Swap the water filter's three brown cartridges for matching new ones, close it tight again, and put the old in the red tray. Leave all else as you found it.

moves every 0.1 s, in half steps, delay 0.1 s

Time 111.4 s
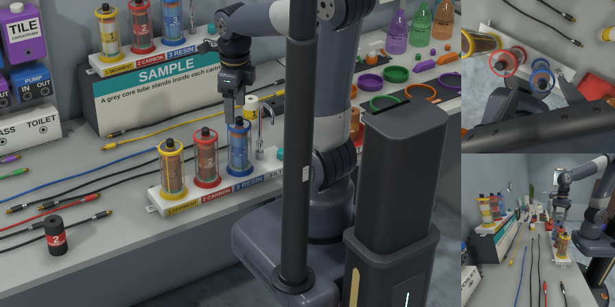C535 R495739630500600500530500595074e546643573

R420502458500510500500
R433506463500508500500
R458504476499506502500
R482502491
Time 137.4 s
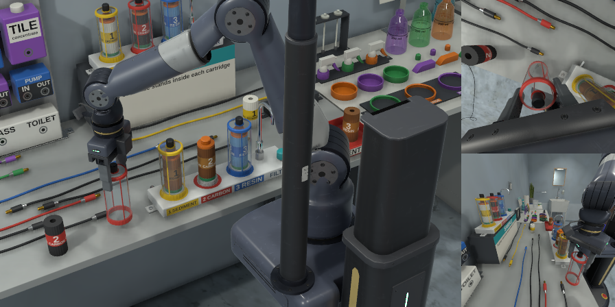C535 R430757588500600500535500594056e502652581

R502524501
R502514501
hold
R503500499
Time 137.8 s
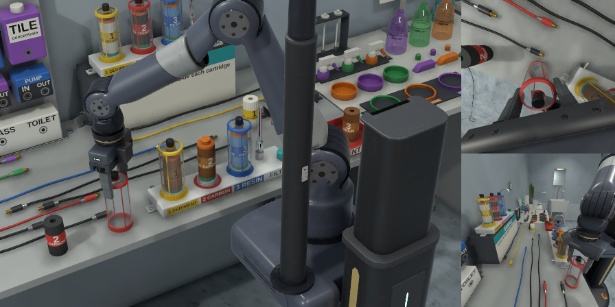C535 R430762588500600500535500594056e499653582

hold
hold
R502500501500498500518
hold
R502500501500500500500
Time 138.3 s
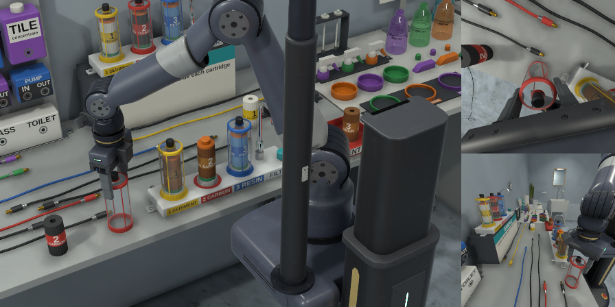C535 R430762588500600500534500594062e499653582

hold
R503496499
R503482499
R503462502
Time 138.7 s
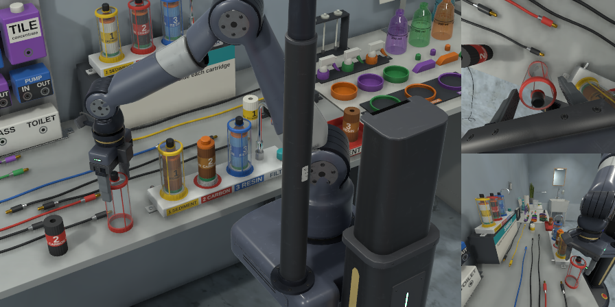C535 R430762588500600500535500594074e499653582

R508432505500502500500
R519410512500508500493
R541412525500516500500
R565428540500524500491
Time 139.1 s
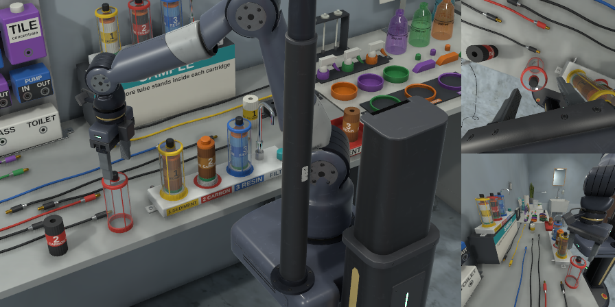C535 R433746590500600500538500592067e507650581

R584454555500532500500
R594480561500536500492
R597496563500538500500
R596502565501538498493
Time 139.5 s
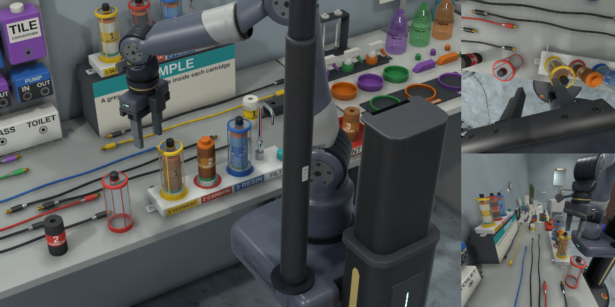C535 R451738602499600500560501580052e525644582

R598504566501538498500
R596506562500538500495
R582516553500532500500
R565528543501526498500
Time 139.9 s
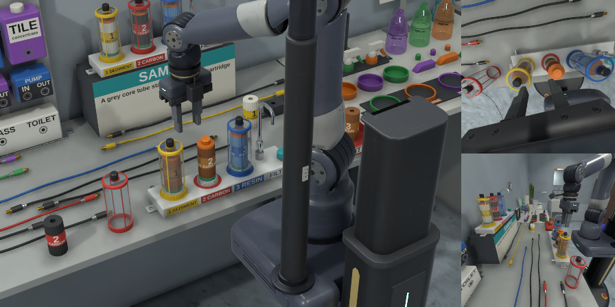C535 R472739616499600499580501560040e539643579

R540536527501516498500
R517534511501506498500
R503520502
hold
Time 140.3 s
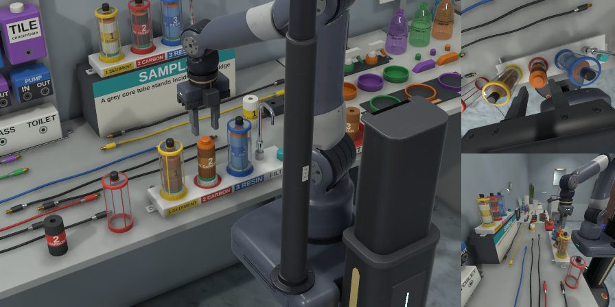C535 R479746620500600500586500552040e540643579

R502500501
hold
R500502500
R499512502
R501526503
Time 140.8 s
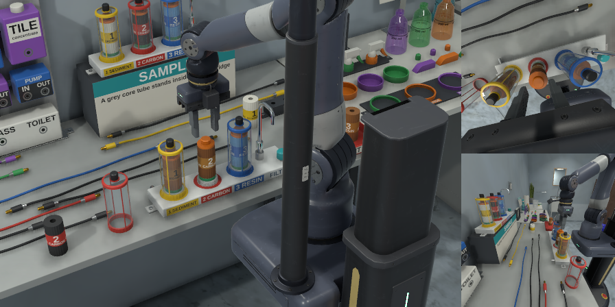C535 R478747620500600500586500552040e539643580

R502532501
R503528499
R500516500
hold
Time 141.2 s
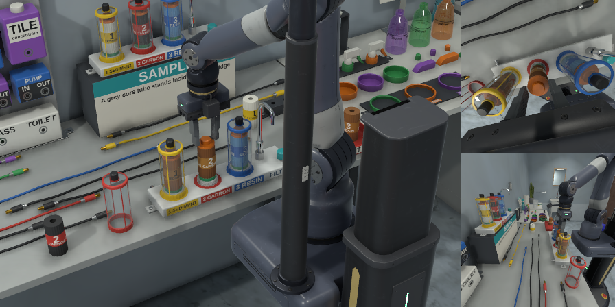C535 R479753620500600500586500552040e536643582

R502500501
R503500499500500500460
hold
hold
R502498501
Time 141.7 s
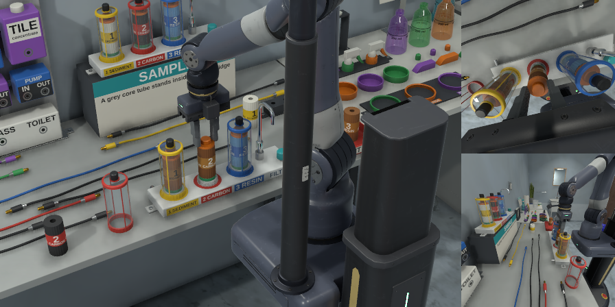C535 R479753620500600500586500552030e535643582

hold
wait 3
R500498500
R500496500
hold
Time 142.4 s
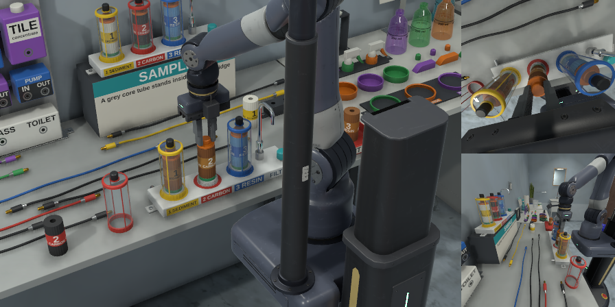C535 R478753620500600500586500552023e535643582

R502498501
R502498501
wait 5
R502498501
hold
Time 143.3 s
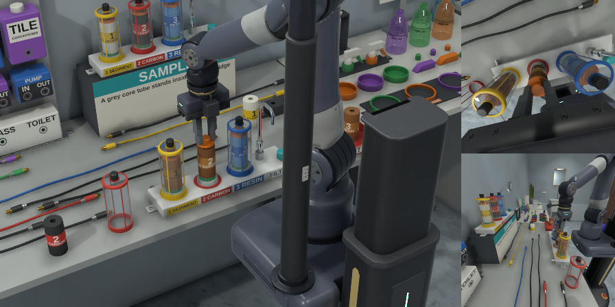C535 R479752621500600500586500552023e535643582

hold
R501498498
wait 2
R502498501
hold
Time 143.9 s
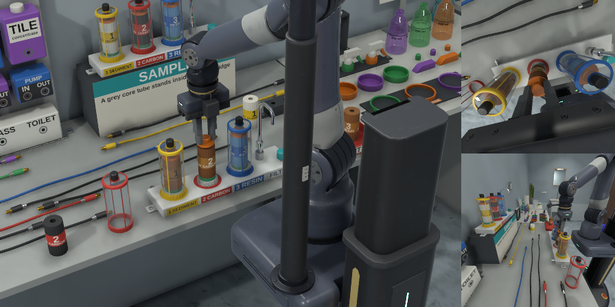C535 R479752620500600500586500552023e536643582

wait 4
R500498500
hold
R502498501
hold
hold
hold
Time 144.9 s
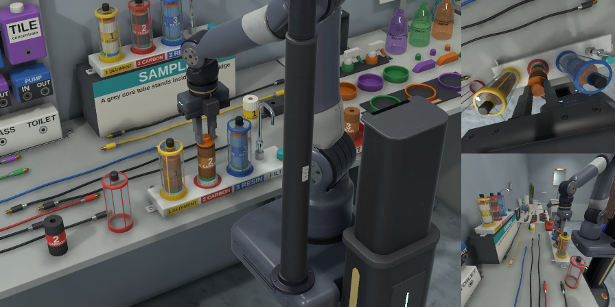C535 R478752621500600500586500552023e536643582

hold
R500498500
hold
R503498499
hold
R502498501
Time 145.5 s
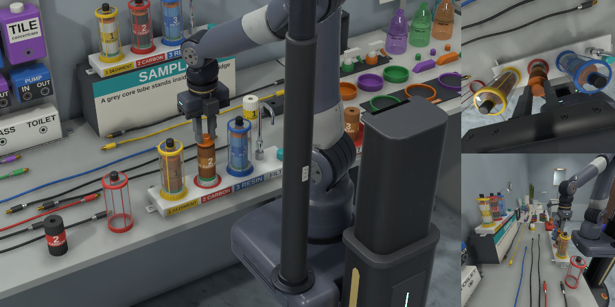C535 R479751620500600500586500552023e536643582

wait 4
R500498500
hold
hold
R503498499
hold
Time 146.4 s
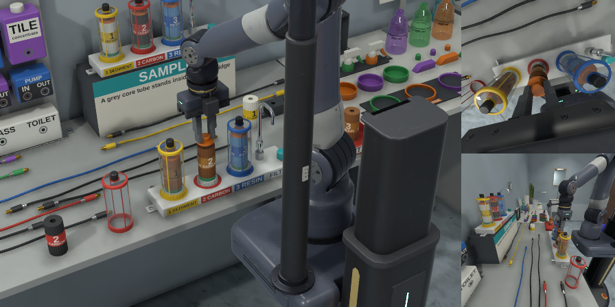C535 R478751621500600500586500552023e536643582

R502498501
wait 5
R500498500
hold
hold
R503498499
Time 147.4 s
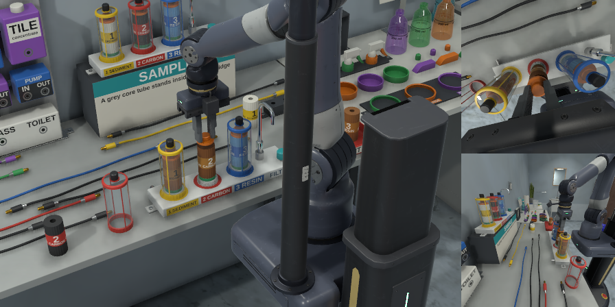C535 R478751621500600500586500552023e536643582

hold
R502498501
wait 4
R500498500
R502494501
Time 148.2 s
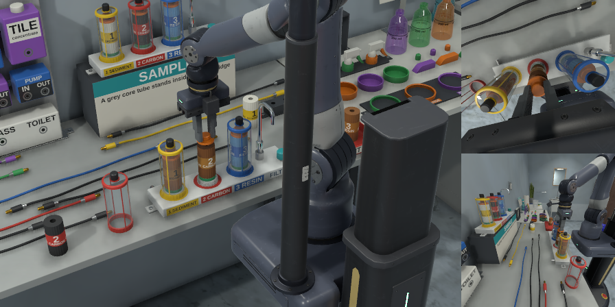C535 R478750621500600500586500552023e537643581

R503488499
R503480499
R500470500
R500460500
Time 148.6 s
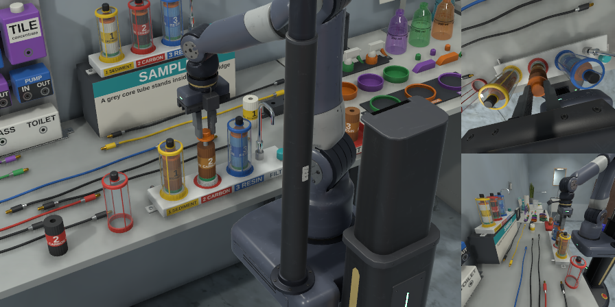C535 R479747621500600500586500552023e538643580

R502454501
R503452499
R502452501
R502458501
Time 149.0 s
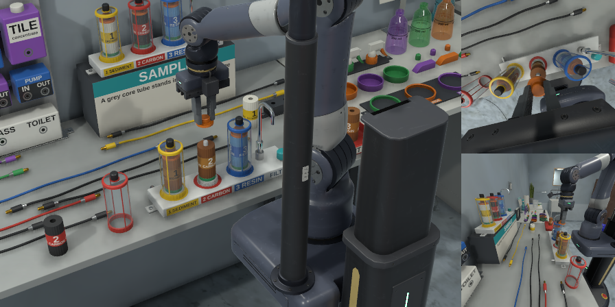C535 R479737620500600500586500552023e542642577

R502468501
R500480500
R500490500
hold
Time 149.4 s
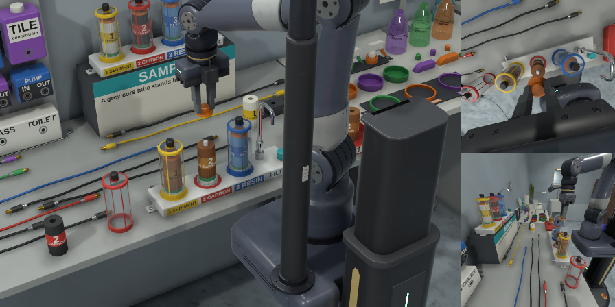C535 R478731620500600500586500552023e545643576

hold
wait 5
R497512508500502500500
R492528516500504500500
R484548533500506500500
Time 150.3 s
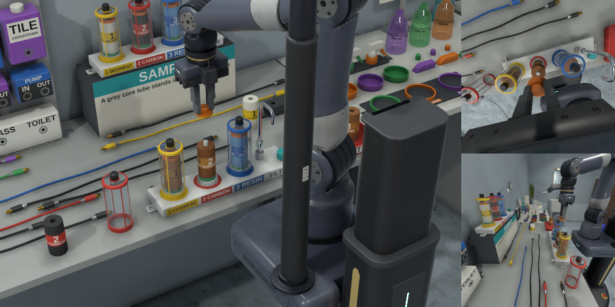C535 R478733622500600500586500551023e544643576

R476568546500506500500
R472580553501508503500
R471586555501508503500
R473590551502508501500
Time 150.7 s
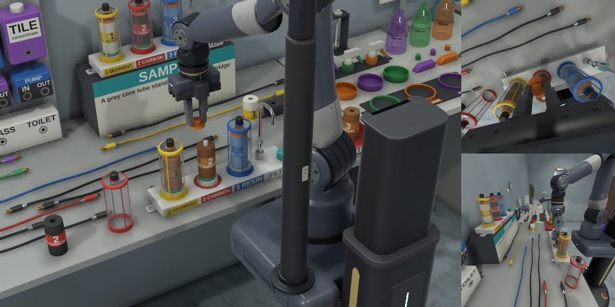C535 R472748632500600499589500546023e532644586

R477596545502506501500
R485602531502504501500
R492604516
R497594505
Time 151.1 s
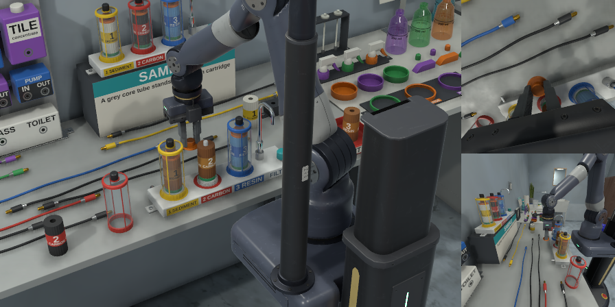C535 R468771640500600500590500543023e516650600

R500580500
R503554499
R503530499
R502512501
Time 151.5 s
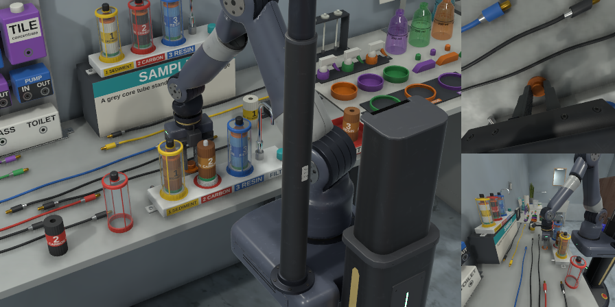C535 R468786640500600500590500543023e506656609

hold
hold
R500500500500500500517
hold
hold
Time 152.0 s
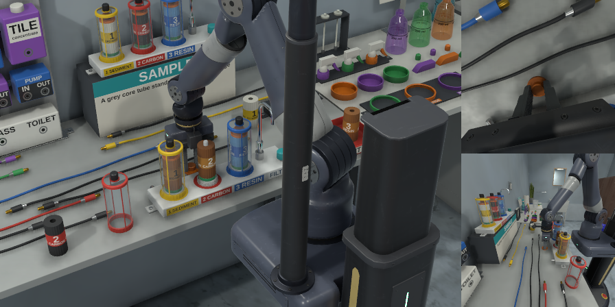C535 R468787640500600500591500543025e505657610

hold
hold
hold
R503490499
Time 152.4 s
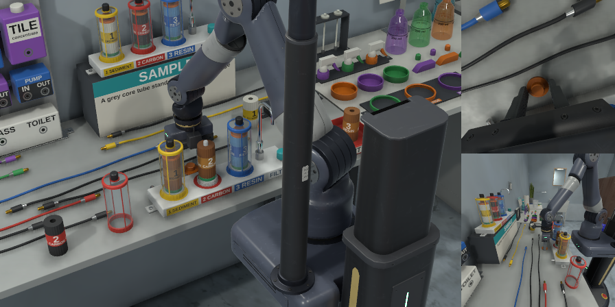C535 R468787640500600500590500543040e504657610

R503472499
R505442496500500500503
R507410488
R513392475500498500504
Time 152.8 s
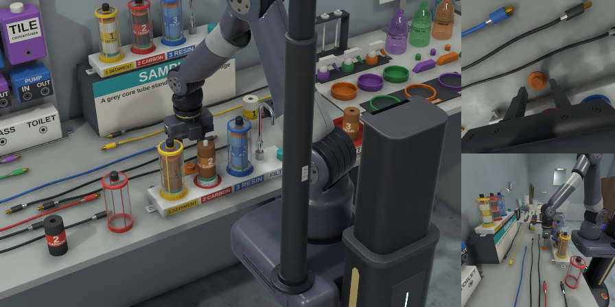C535 R468778640500600500590500543043e508654606

R523390460500494500500
R531396446500492500507
R536404438500490500500
R535424440498490499504
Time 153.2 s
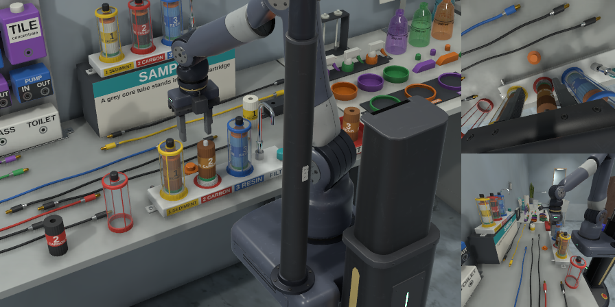C535 R473754630499600501588500547054e526645590

R529452450498492499500
R518486467498494499500
R510516485
R503524495
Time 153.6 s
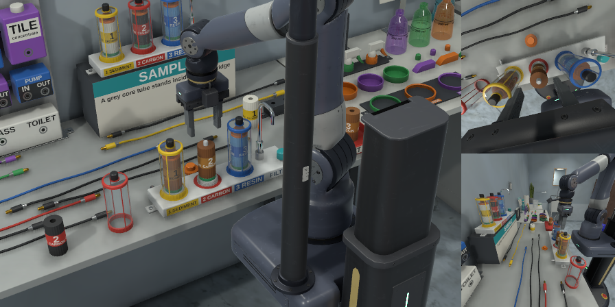C535 R478746621500600500586500552058e539643580

R501512498
hold
R502500501
R502500501
R502506501
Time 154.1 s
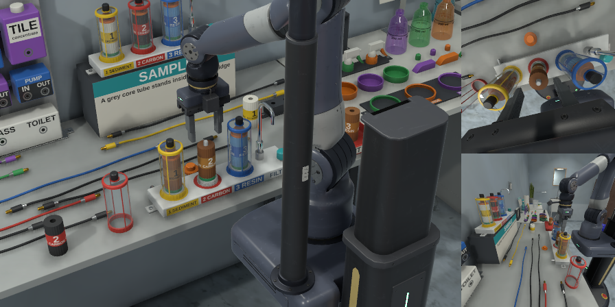C535 R478749620500600500586500552058e538643581

R502516501
R501534503
R501552503
R502552501
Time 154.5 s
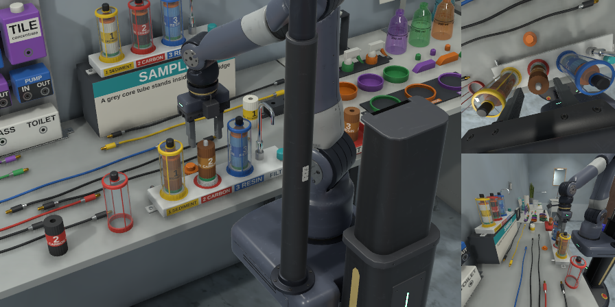C535 R478754621500600500586500552058e535643582

R502538501
R502522501
hold
hold
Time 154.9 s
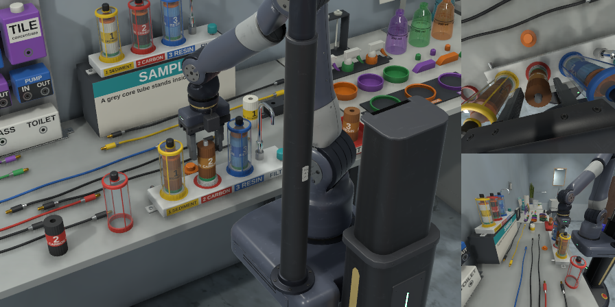C535 R479762621500600500586500552058e530644586

R500498500500500500460
R500500500500500500460
R500500500500500500460
R503498499500500500460
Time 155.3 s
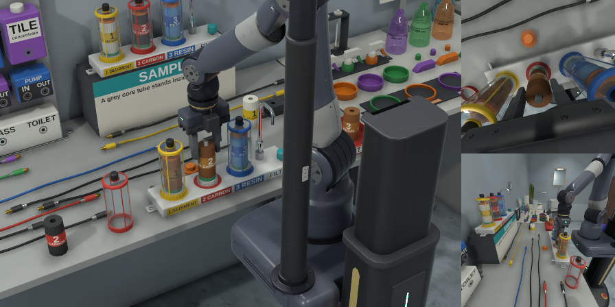C535 R478762621500600500586500551042e529644586

R503498499500500500490
R502500501500500500490
R500500500499500502490
hold
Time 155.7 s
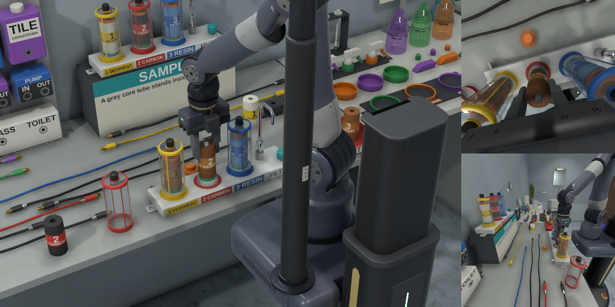C535 R478762621500600500586500552040e529644586

R502498501
hold
hold
hold
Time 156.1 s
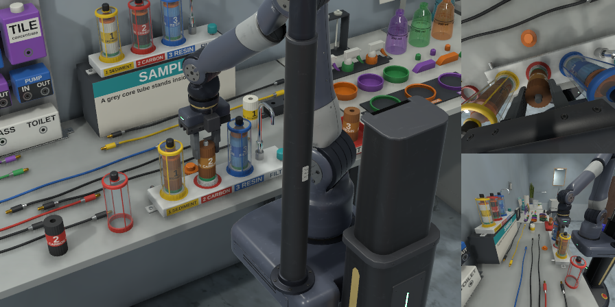C535 R478762621500600499586501551040e530644586

hold
hold
R502482501
R502462501
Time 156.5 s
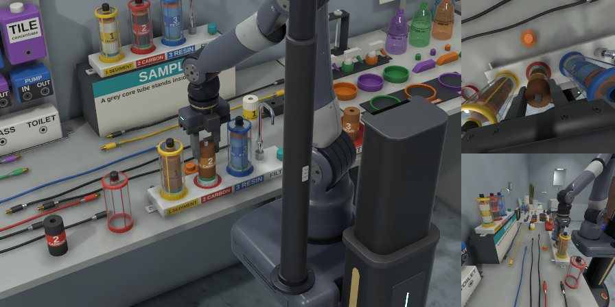C535 R478761621500600499586501551040e530644586

R503446499501500498500
R501438498
R500434500
R502432501
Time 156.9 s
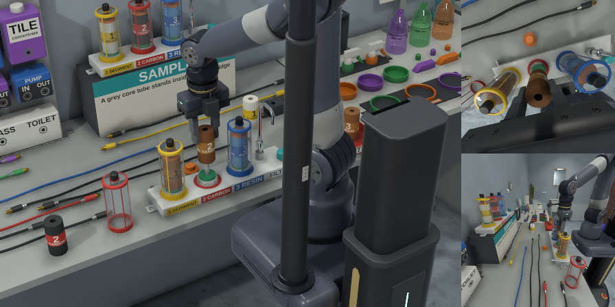C535 R478749621500600500586500552040e536643582

R502422501
R503412499
R510400504500504500500
R521398511500508500500
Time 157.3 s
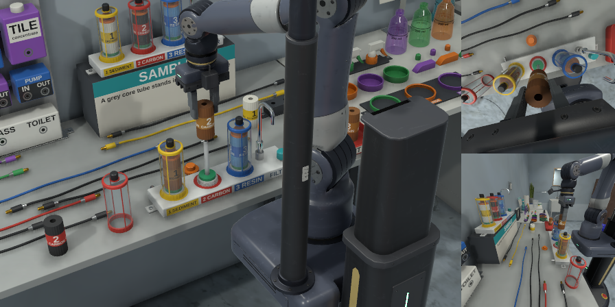C535 R479731621500600500586500551040e544643576

R551428527500520500500
R580464545500532500500
R598488554500540500500
R607502559501544498500
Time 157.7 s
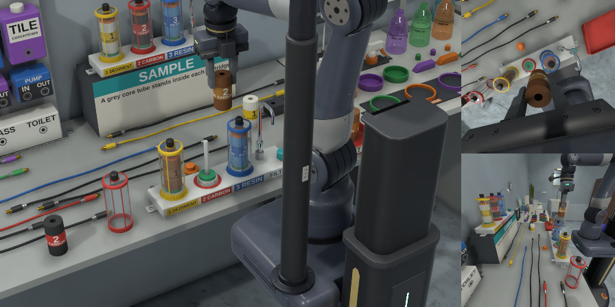C535 R492717628499600500594501535040e551643570

R608508560499546497500
R608508560499546497500
R608508560501544498500
R608508560501544498500
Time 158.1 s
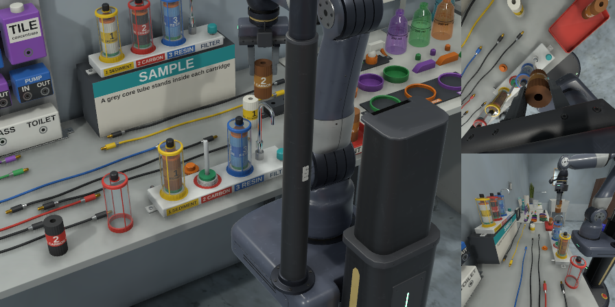C535 R515718641499600499600501501040e549644564

R610508562501546498500
R610508562501546498500
R607512562501544498500
R607522562499544497500
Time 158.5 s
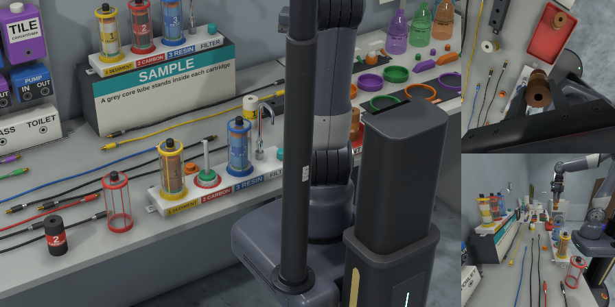C535 R539720655499600500595501467040e543643570

R595546555499540497500
R580574545501532498500
R550600529501520498500
R525608513501510498500
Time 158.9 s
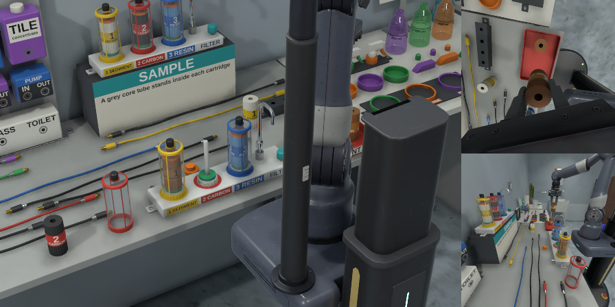C535 R558732665500600499582500443040e544643585

R508586505
R502556501
R500526500
R500508500
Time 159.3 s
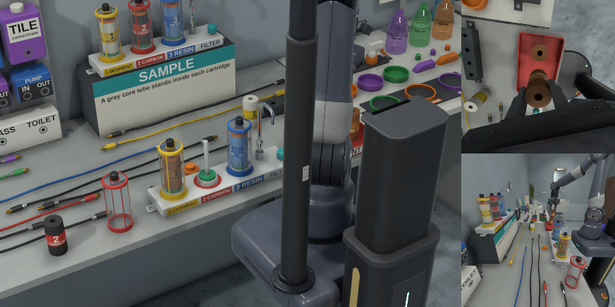C535 R560748666500600500581500441040e546644595

hold
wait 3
R499498497
hold
hold
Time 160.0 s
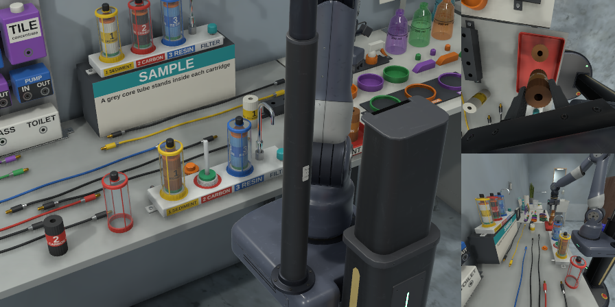C535 R560749666500600500581500441040e546644595

hold
R500514500
R502532501
R502560504500502500500
R502582504
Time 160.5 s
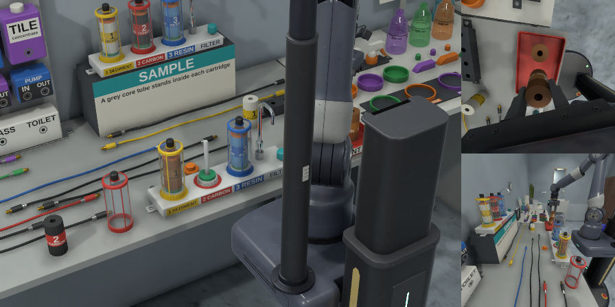C535 R560752666500600500581500441040e546645597

R502584504
R503572502502500501500
R502552501
R500528500
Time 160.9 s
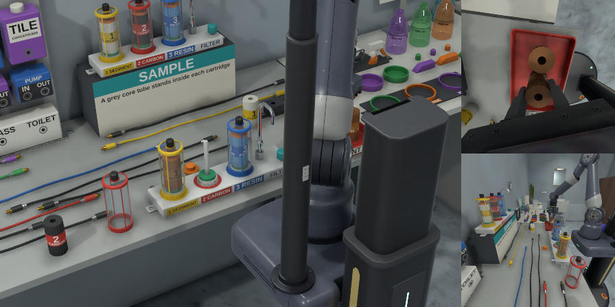C535 R561770667500600500580500441040e549649610

R498510499
hold
hold
R500500500
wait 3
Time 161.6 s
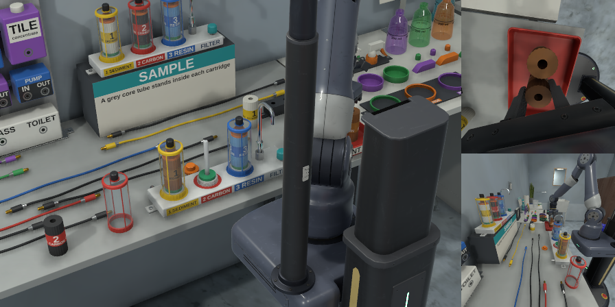C535 R561773667500600500580500441040e550650612

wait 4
R500500500500500500518
hold
hold
hold
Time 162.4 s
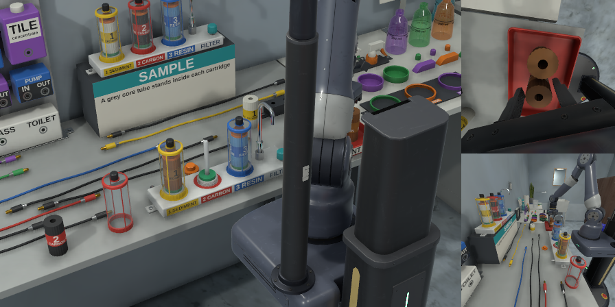C535 R561773667500600500580500441058e550650613

R501494498
R501480498
R498458499
R498424499
